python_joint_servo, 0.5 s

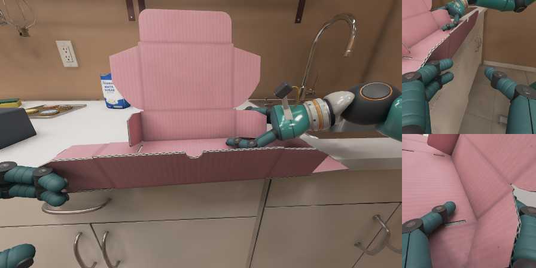R joints 33 43 -22 98 -85 49 -159, 519 -96 933, 36 86 -36, 91 -24 32, 51, tips 0 -29 144, 12 40 147, -12 39 146. L joints -8 44 2 131 -76 55 -156, 304 154 939, 31 -91 -28, -95 -29 -11, 48, tips 0 33 146, 12 -32 147, -12 -32 146. Torso joints 481. Base. Head -3 24. Camera 199 -4 1071, 92 -4 -40, -5 -100 0
right.servo_j([0.581, 0.748, -0.379, 1.716, -1.478, 0.851, -2.771])
right.gripper.move(0.051)
right.move_thumb(0.000, -0.029, 0.144)
right.move_index(0.012, 0.040, 0.147)
right.move_middle(-0.012, 0.039, 0.146)
left.servo_j([-0.148, 0.776, 0.036, 2.283, -1.333, 0.964, -2.718])
left.gripper.move(0.048)
left.move_thumb(0.000, 0.033, 0.146)
left.move_index(0.012, -0.032, 0.147)
left.move_middle(-0.012, -0.032, 0.146)
torso.move(0.481)
base.move(0.000, 0.000, 0.000)
head.move(-0.047, 0.413)

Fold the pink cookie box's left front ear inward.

right.servo_j([0.575, 0.744, -0.389, 1.708, -1.495, 0.848, -2.787])
right.gripper.move(0.056)
right.move_thumb(0.000, -0.035, 0.145)
right.move_index(0.012, 0.036, 0.147)
left.servo_j([0.103, 0.771, -0.075, 2.163, -1.410, 0.942, -2.583])
left.move_middle(-0.012, -0.032, 0.147)
